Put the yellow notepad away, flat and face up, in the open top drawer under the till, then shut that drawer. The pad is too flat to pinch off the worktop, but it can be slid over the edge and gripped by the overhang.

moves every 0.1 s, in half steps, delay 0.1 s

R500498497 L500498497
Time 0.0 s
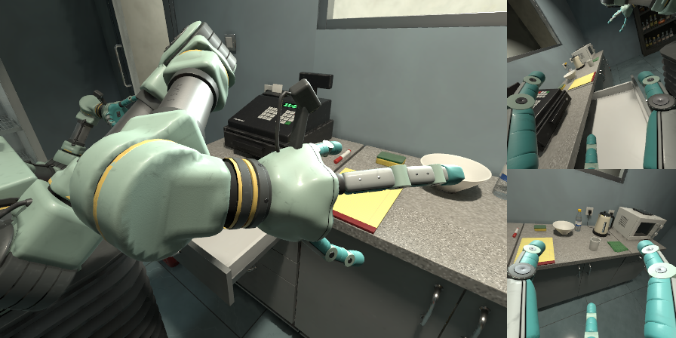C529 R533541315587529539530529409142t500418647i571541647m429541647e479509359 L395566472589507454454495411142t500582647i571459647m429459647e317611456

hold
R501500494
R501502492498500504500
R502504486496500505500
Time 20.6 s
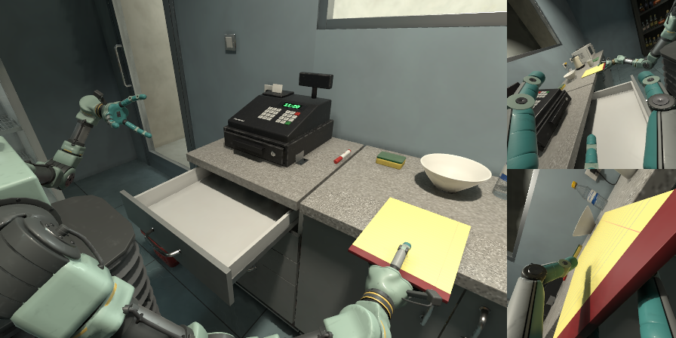C529 R587623365567500574500600500048t500468647i528516646m473516647e479637314 L396566472589507454454495411142t500582647i571459647m429459647e317611456

Rt500505500i497498500m504498500
Ri496498500m505497500
Rt500505500i496498500
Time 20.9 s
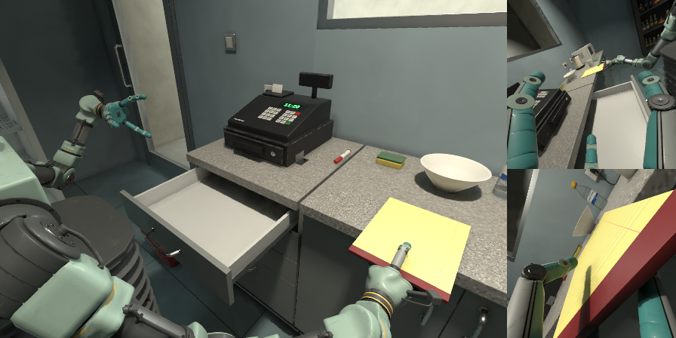C529 R587623365567500574500600500047t500469647i527516646m473516647e479637314 L396566472589507454454495411142t500582647i571459647m429459647e317611456

Rt500505500i496498500m505497500
Rt500505500i496498500m505497500
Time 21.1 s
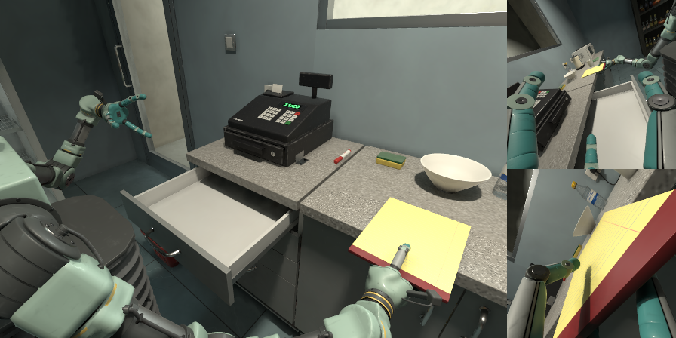C529 R587623365567500574500600500039t500472647i524514646m477514647e479637314 L396566472589507454454495411142t500582647i571459647m429459647e317611456

Rt500505500i496498500m505497500
Rt500505500i496498500m505497500
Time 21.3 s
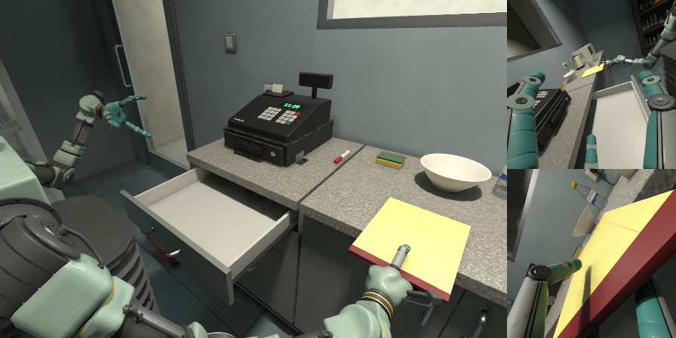C529 R587623365567500574500600500034t500475647i522513646m479512647e479637314 L396566472589507454454495411142t500582647i571459647m429459647e317611456

Rt500505500i496497500m505497500
Rt500505500i496497500m505497500
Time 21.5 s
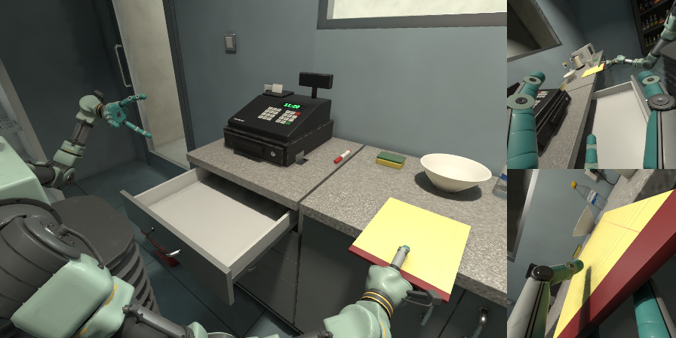C529 R587623365567500574500600500028t500478647i520512646m482511647e479637314 L396566472589507454454495411142t500582647i571459647m429459647e317611456

Rt500505500i496497500m505497500
R499496498t500505500i496498500m506497499
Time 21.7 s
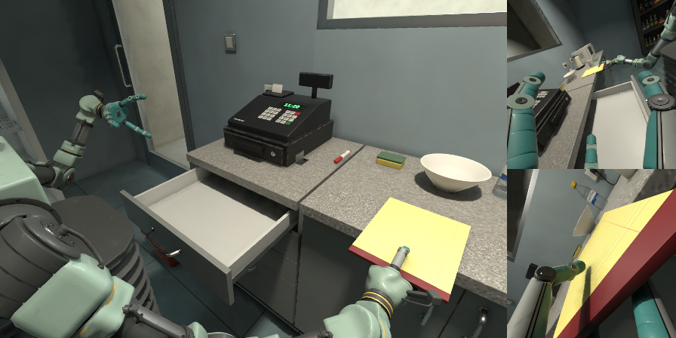C529 R587623365567500574500600500022t500482647i518510646m484509647e479637314 L396566472589507454454495411142t500582647i571459647m429459647e317611456

Rt500505500i496498500m506496499
Rt500505500i496498500m506496499
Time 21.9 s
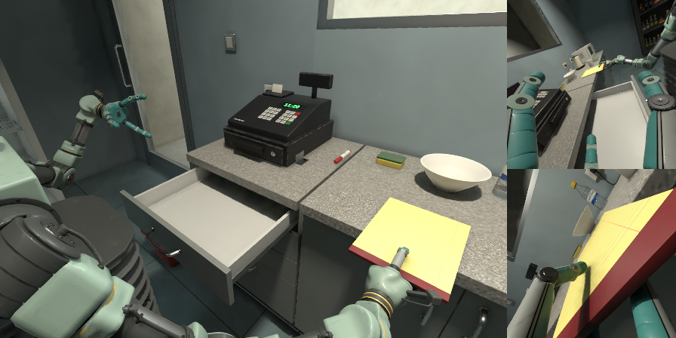C529 R587623365567500574500600500017t500485647i516509646m487508647e479637314 L396566472589507454454495411142t500582647i571459647m429459647e317611456

Rt500505500i496497500m505496499
Rt500500499i500499500m506495499
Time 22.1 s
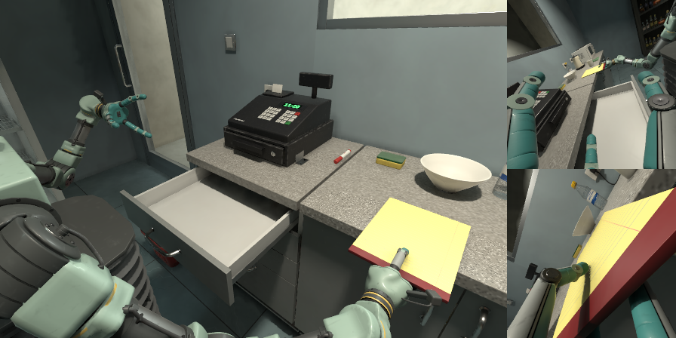C529 R587623365567500574500600500013t500487647i514509647m489508648e479637314 L396566472589507454454495411142t500582647i571459647m429459647e317611456

Rm506494499
Ri501500499m507494498
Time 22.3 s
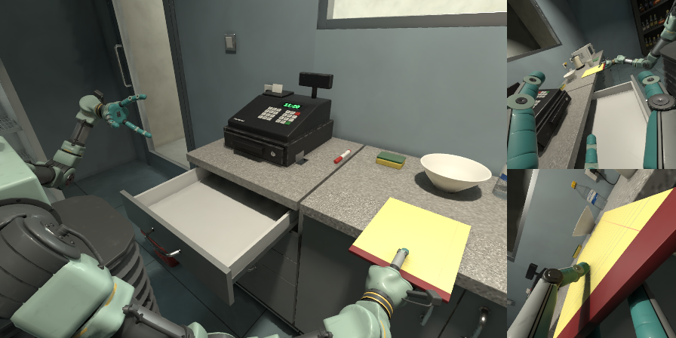C529 R587623365567500574500600500012t500487648i513508647m490508648e479637314 L396566472589507454454495411142t500582647i571459647m429459647e317611456

Rt500515493i483490490m515489489
Rt500527485i470482478m528481474
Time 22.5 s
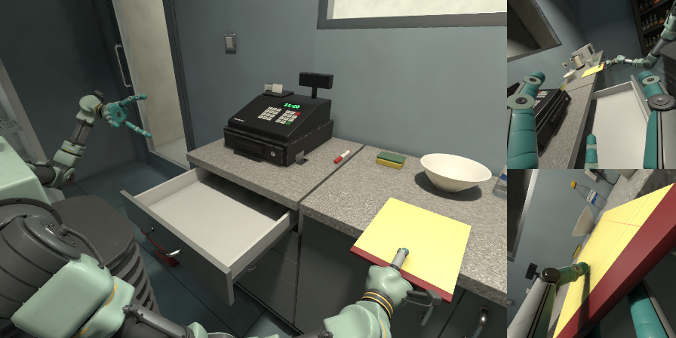C529 R587623365567500574500600500011t500486647i514508647m493507649e479637314 L396566472589507454454495411142t500582647i571459647m429459647e317611456

Rt500534477i463478466m535476460
R496494498i469479470m533476463
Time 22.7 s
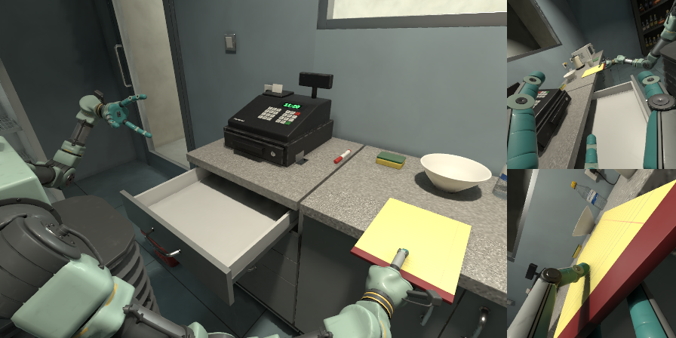C529 R587623365567500574500600500004t500489646i508507644m496507646e479637314 L396566472589507454454495411142t500582647i571459647m429459647e317611456

R495480496i470478471
R493460493i469479469m531475464
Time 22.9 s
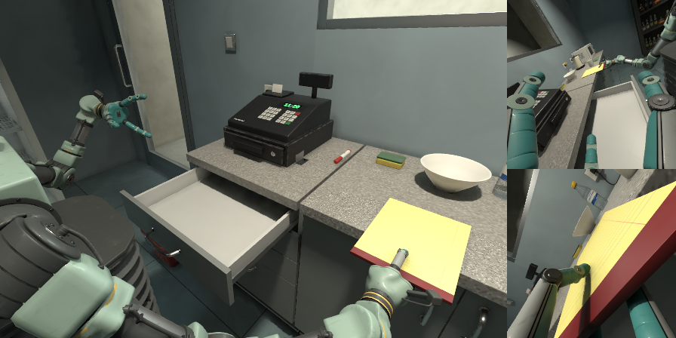C529 R587623365567500574500600500003t500490646i507507644m497507646e479637314 L396566472589507454454495411142t500582647i571459647m429459647e317611456

R483436490
R466420487
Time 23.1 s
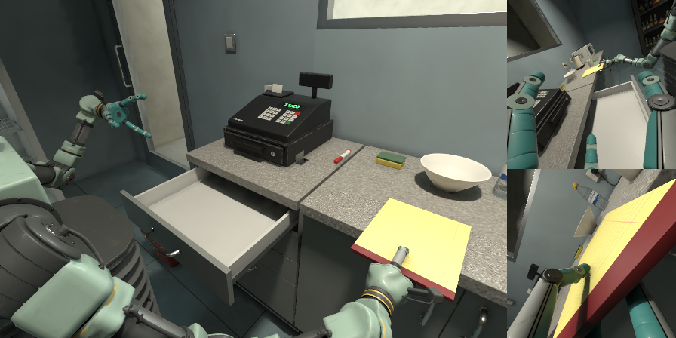C529 R587619364568500574499600500003t500490646i506508644m497507646e479637313 L396566472589507454454495411142t500582647i571459647m429459647e317611456

R446412487m532476463e488508484
R437414489t500532477
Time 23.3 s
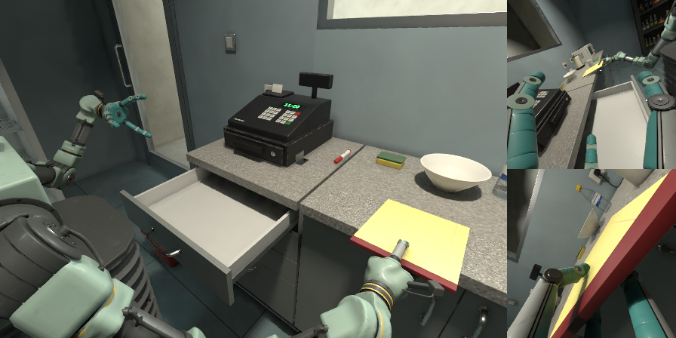C529 R584613363568501574499600500003t500489646i506508644m497508646e479637311 L396566472589507454454495411142t500582647i571459647m429459647e317611456

R450440492
Rm532476464
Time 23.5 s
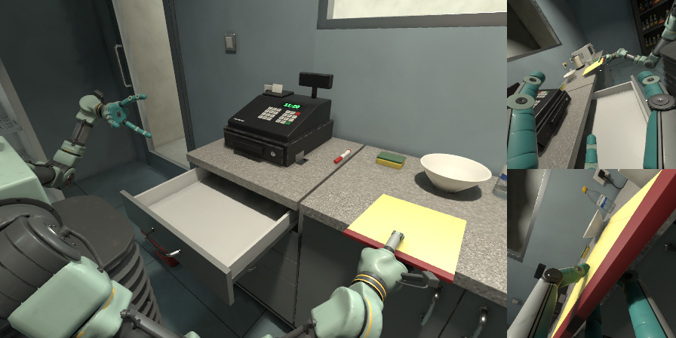C529 R578606362568501574499600499003t500489646i507507644m497508646e477638309 L396566472589507454454495411142t500582647i571459647m429459647e317611456

hold
hold
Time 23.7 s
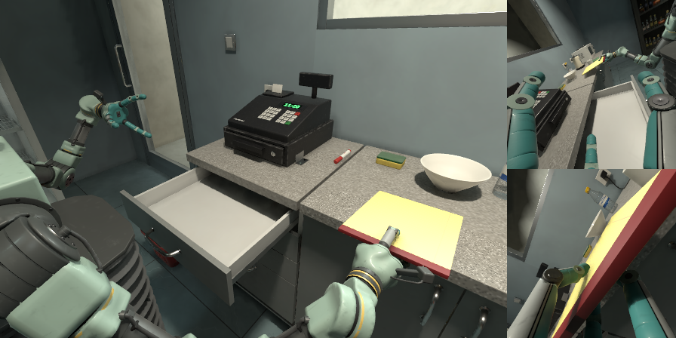C529 R576604362568501574499600499003t500489646i507507644m497508646e476638308 L395566472589507454454495411142t500582647i571459647m429459647e317611456

R499494498502498496500
hold
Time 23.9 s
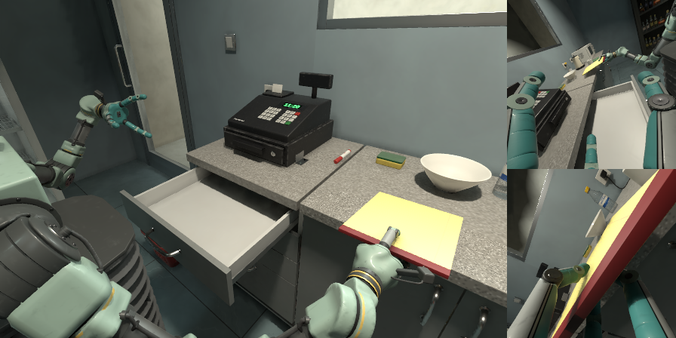C529 R576604362568501574499600499003t500489646i507507644m497508646e476638308 L396566472589507454454495411142t500582647i571459647m429459647e317611456

hold
R497496500503500498500
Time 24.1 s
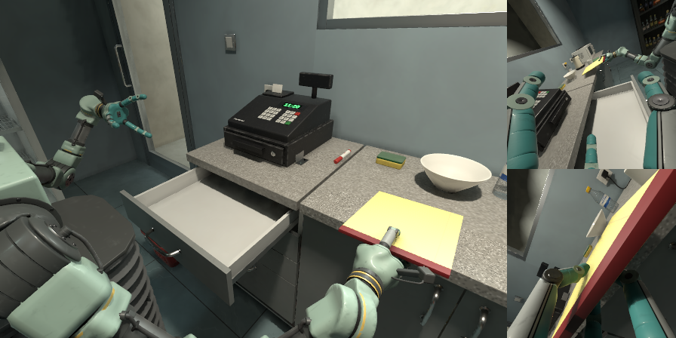C529 R576604362567500574500600499003t500489646i507507644m497508646e477638308 L396566472589507454454495411142t500582647i571459647m429459647e317611456

hold
hold
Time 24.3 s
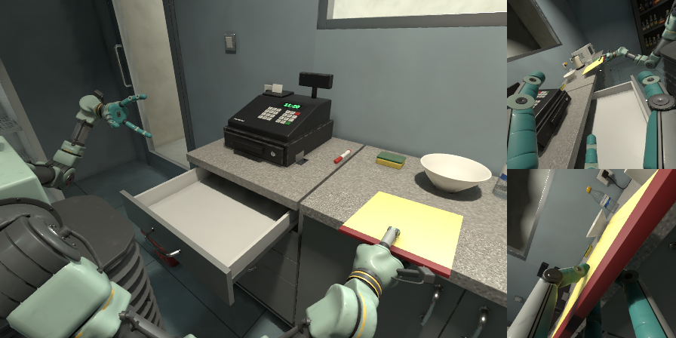C529 R576604362567500574500600500003t500489646i507507644m497508646e477638308 L396566472589507454454495411142t500582647i571459647m429459647e317611456

R454488508499488498500
R411482517496476498500
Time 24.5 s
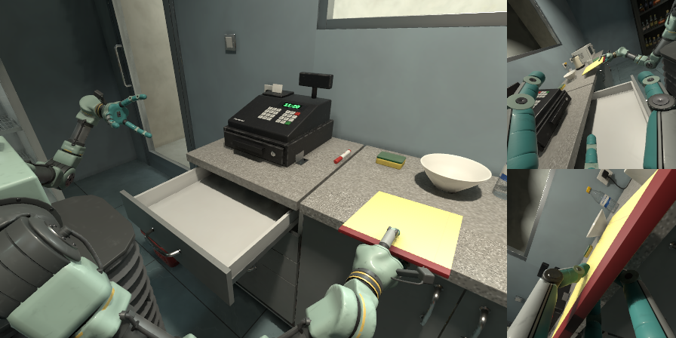C529 R576604362567500574500600500003t500489646i507507644m497508646e476638308 L396566472589507454454495411142t500582647i571459647m429459647e317611456

R374478527494466499500e470516445
R368478529494464499500e473512446
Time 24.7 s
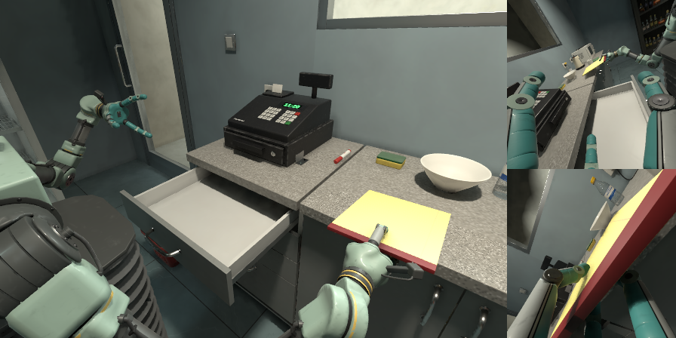C529 R568603364561502579500600498003t500489646i507508644m497508646e475639305 L396566472589507454454495411142t500582647i571459647m429459647e317611456

R368478529494464499500e477508448
R369480531494462499500e481502447
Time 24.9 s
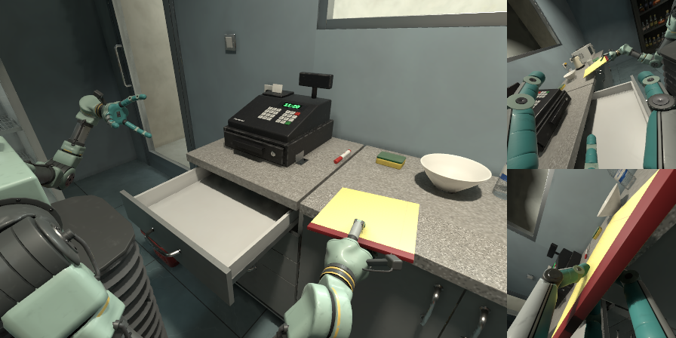C529 R556601367552503585500600496003t500489646i507508644m497508646e472641300 L396566472589507454454495411142t500582647i571459647m429459647e317611456

R369480531494462499500e485498449
R371480529494462499500e490494453
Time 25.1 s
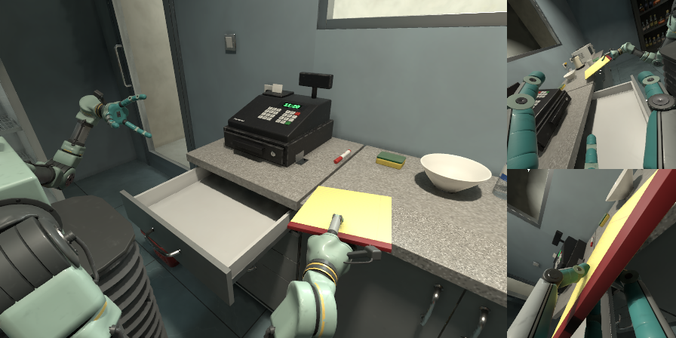C529 R544600370543506590501600494003t500489646i507507644m497508646e470641295 L396566472589507454454495411142t500582647i571459647m429459647e317611456

R369480528494462499500e496490456
R371480529494462499500e513466422
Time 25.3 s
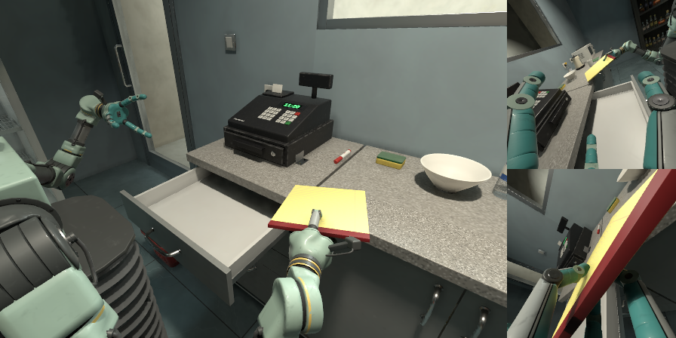C529 R533599373532508594502600491003t500489646i507507644m497508646e469641290 L396566472589507454454495411142t500582647i571459647m429459647e317611456

R371480534494462499500e536426383
R372482538494460499500e558390365
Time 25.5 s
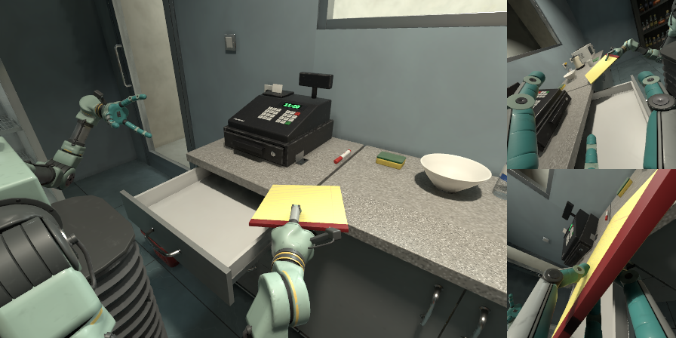C529 R521597376522510597503599489003t500489646i507507644m497508646e469639285 L396566472589507454454495411142t500582647i571459647m429459647e317611456

R372486545494460499500e569380398
R375490553494458499500e576388445
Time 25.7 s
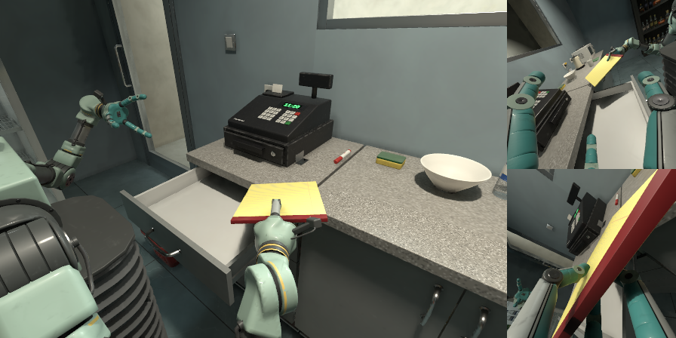C529 R510596379510512599504599487003t500489646i507507644m497508646e474630272 L396566472589507454454495411142t500582647i571459647m429459647e317611456

R382494563494458499500e576418497
R390498570493456500500
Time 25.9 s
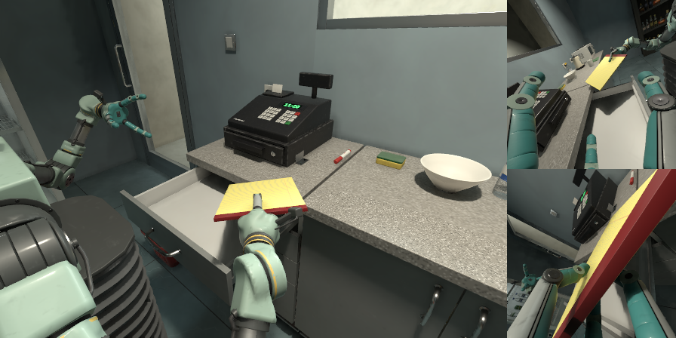C529 R498596384498515599506599485003t500489646i507507644m497508646e480620266 L396566472589507454454495411142t500582647i571459647m429459647e317611456

R398502581493456500500
R406506592493454500500
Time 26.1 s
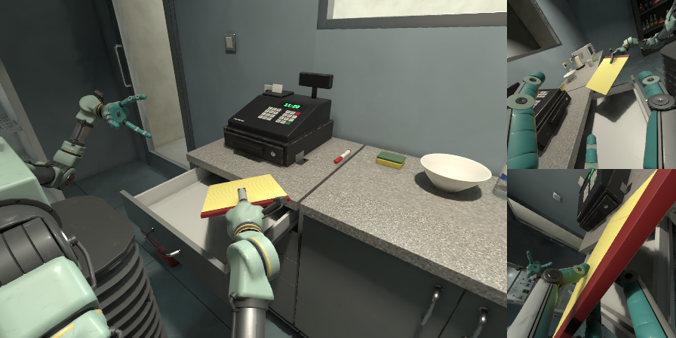C529 R489596390485518597508598483003t500489646i507507644m497508646e487614267 L396566472589507454454495411142t500582647i571459647m429459647e317611456

R419512603493454500500e544524643
R430518612493456500500e532532657
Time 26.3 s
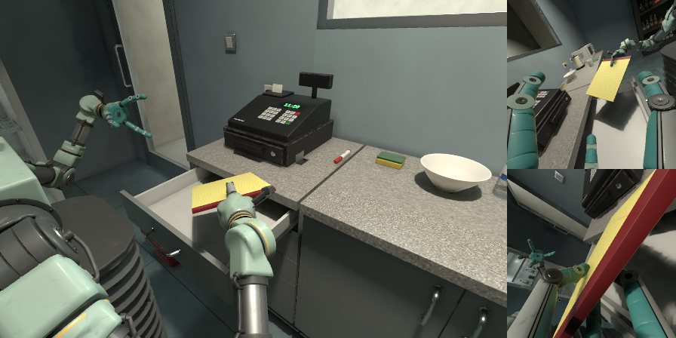C529 R480597398472521594510598482003t500489646i507507644m497508646e492614276 L396566472589507454454495411142t500582647i571459647m429459647e317611456

R440522618493456500500e519530666
R445528619493458500500e510520668
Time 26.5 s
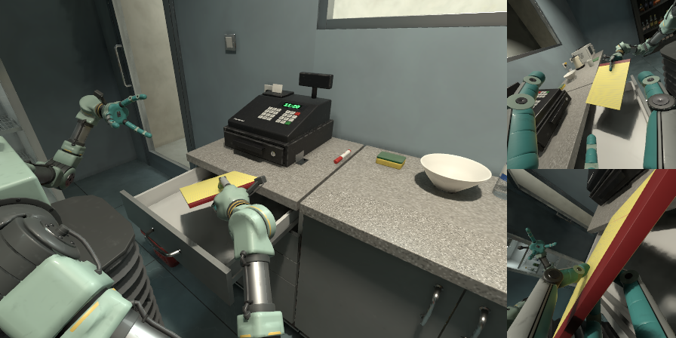C529 R474600408460523589513597480003t500489646i507507644m497508646e495616289 L396566472589507454454495411142t500582647i571459647m429459647e317611456

R448534616494458499500e498514662
R453546606494460499500e488512647
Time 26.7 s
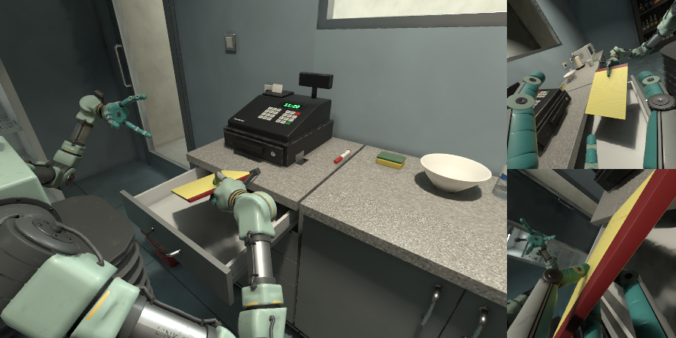C529 R469603419449526582515597479003t500489646i507507644m497508646e497618304 L396566472589507454454495411142t500582647i571459647m429459647e317611456

R462566584496464501500e477518618
R471584558496472501500e468524585
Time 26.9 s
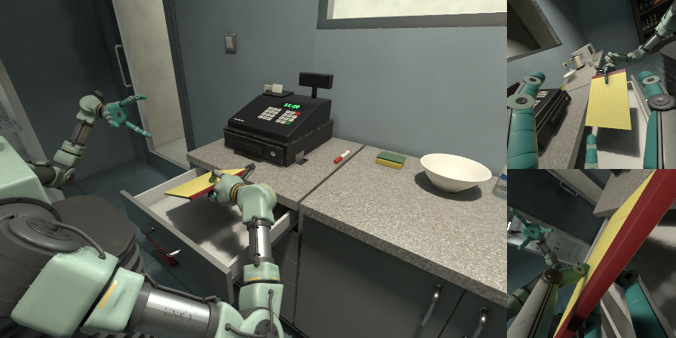C529 R465607428439527574518596479003t500489646i507507644m497508646e496619317 L396566472589507454454495411142t500582647i571459647m429459647e317611456

R482596533497480500500e463532551
R486594518498488501500
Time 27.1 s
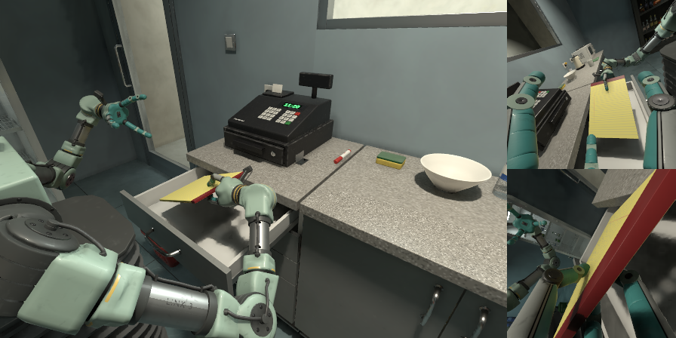C529 R462615433433529568520596479003t500489646i507508644m497508646e494621325 L395566472589507454454495411142t500582647i571459647m429459647e317611456

R487588509500494500500
R486578508500498500500
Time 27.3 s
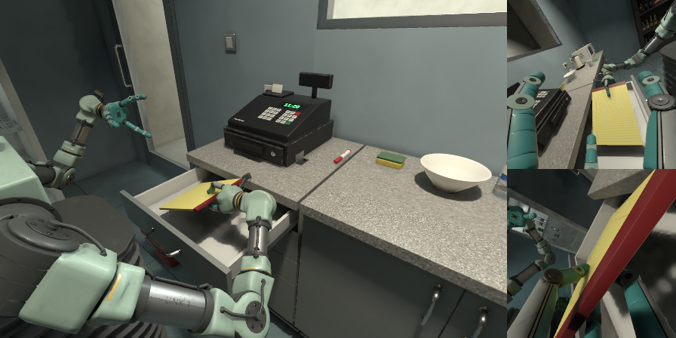C529 R461624434430529565521596479003t500489646i507508644m497508646e491624328 L395566472589507454454495411142t500582647i571459647m429459647e317611456

R494564502496500495500
R502554496494500492500
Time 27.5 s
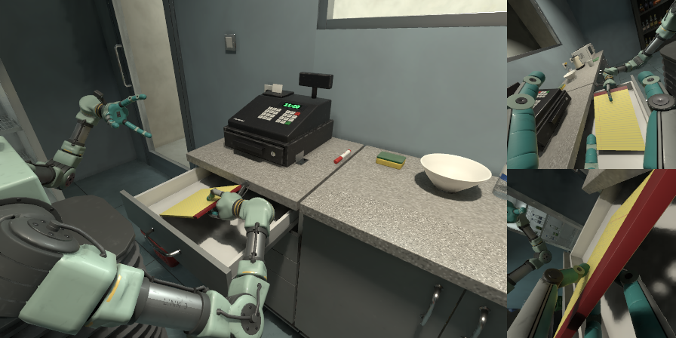C529 R459631435430530565521595479003t500489646i507507644m497508646e488627329 L395566472589507454454495411142t500582647i571459647m429459647e317611456

R507534493
R507516493498500497500
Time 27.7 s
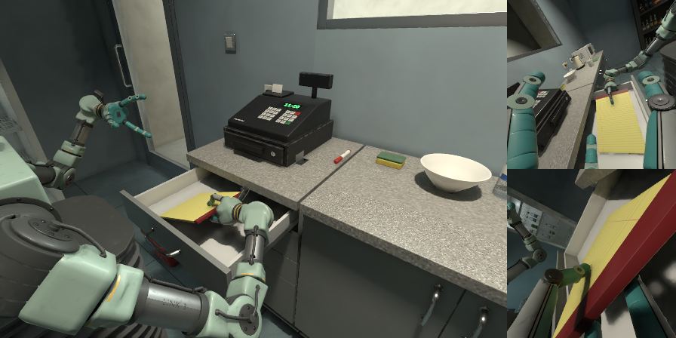C529 R460636435431533564524594477003t500490646i506508644m497508646e487628329 L395566472589507454454495411142t500582647i571459647m429459647e317611456

hold
hold
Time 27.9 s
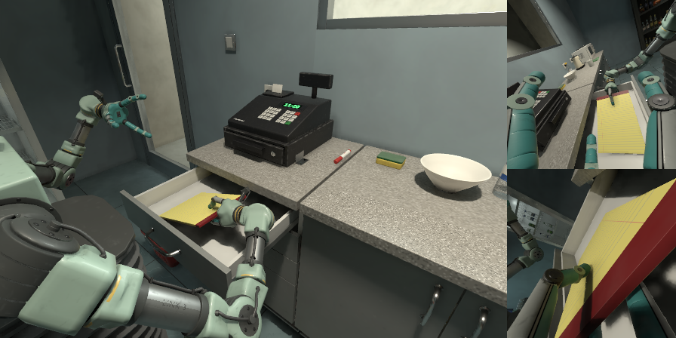C529 R460638435431534564525594476003t500490646i506508644m497508646e487628329 L395566472589507454454495411142t500582647i571459647m429459647e317611456

hold
R499504498496500498500t500524484i475482479m526481475
R500510497493500493500t500509495i491493494m510492493
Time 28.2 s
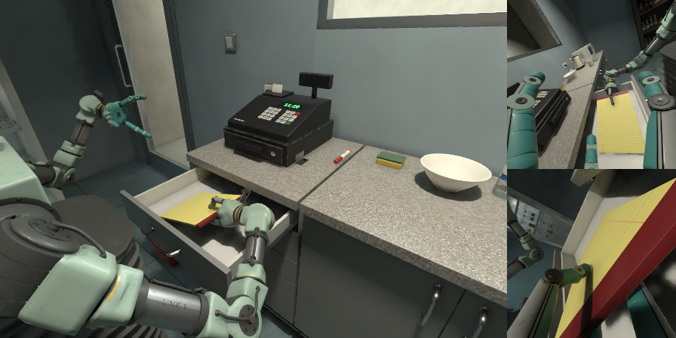C529 R460638435431534564524594476003t500490646i506508644m497508646e487628329 L395566472589507454454495411142t500582647i571459647m429459647e317611456

R502522496488500487500t500499500i501500500m499500500
R507528493486500481500t500498500i502501500m498501500
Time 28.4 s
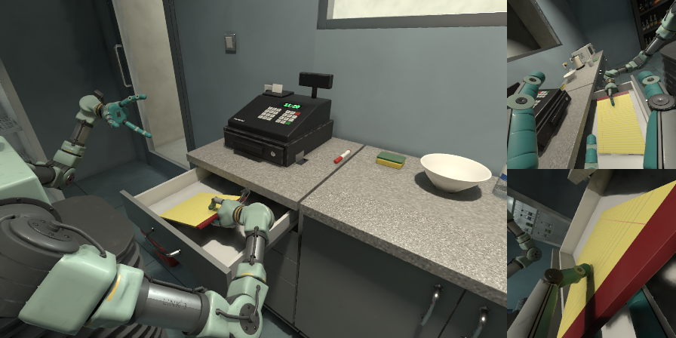C529 R460639435432537563526593474004t500490646i507509644m496509646e487627329 L395566472589507454454495411142t500582647i571459647m429459647e317611456

R511534487484500477500t500497500i502501500m498501500
R516534481481498477500t500497499i503501499m497501499e514484505
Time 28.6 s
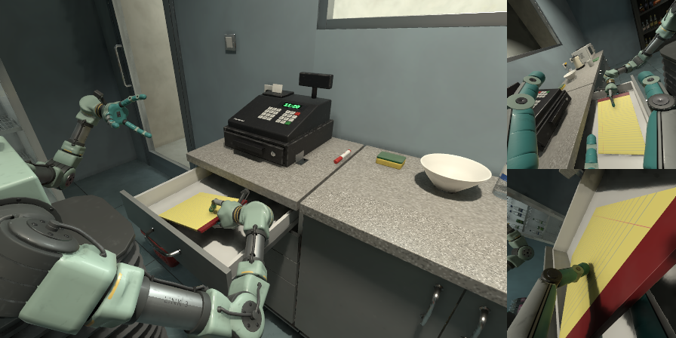C529 R461642434434544561532590470009t500487647i508509645m494510647e488626329 L395566472589507454454495411142t500582647i571459647m429459647e317611456

R521530478482498478500t500489499i512505501m484505499
R528522474482498481500t500482498i524510502m474510499
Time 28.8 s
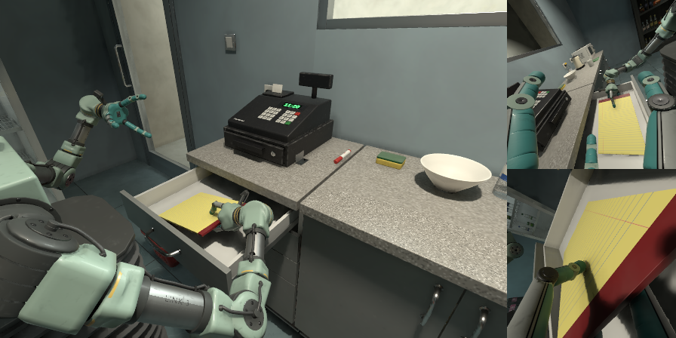C529 R463646433437551558538586466016t500480648i510510644m493512646e489625329 L395566472589507454454495411142t500582647i571459647m429459647e317611456

R535512470485498483500t500474497i535515501m465514498
R537502466488498487500t500470498i541519497m460517495
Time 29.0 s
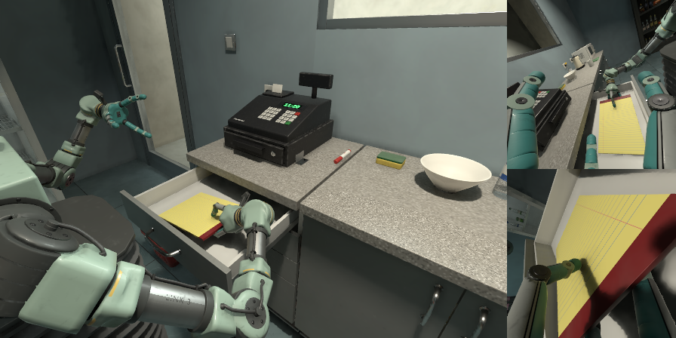C529 R465648430439557555543582462041t500470646i523516646m478517646e490624329 L395566472589507454454495411142t500582647i571459647m429459647e317611456

R536498464490498490500t500475500i543521493m459517492
R539496465491498491500t500482501i539519490m462516491
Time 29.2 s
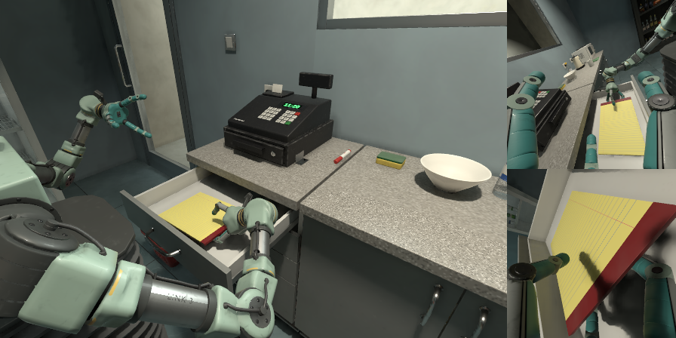C529 R469649427441561553546579459089t500450645i547527645m455527644e493621327 L395566472589507454454495411142t500582647i571459647m429459647e317611456

R539496465493498493500i528514491m473512492
R535496467494498492500i501501502m488505498
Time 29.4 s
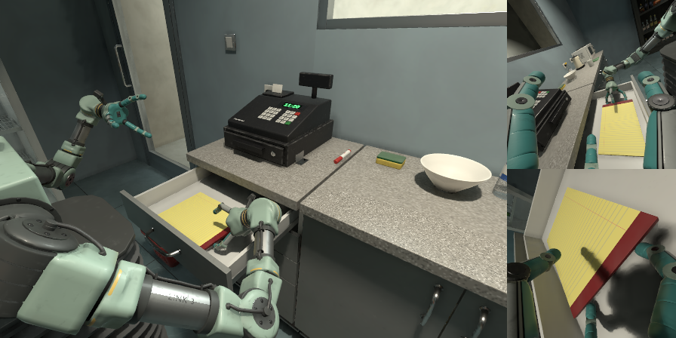C529 R472649425443564551548577458131t500440646i571539640m432537639e495619325 L395566472589507454454495411142t500582647i571459647m429459647e317611456

R522498476i483492507m510496506
R511498487i478490508m516494507
